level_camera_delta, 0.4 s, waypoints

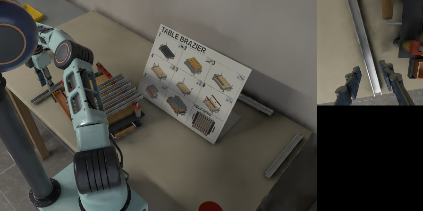R -493 904 990, 0 100 0, 79 0 -61, 45. Base. Camera 963, 0 72 69, 100 -1 0

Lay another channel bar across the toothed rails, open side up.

R524519532500501500500
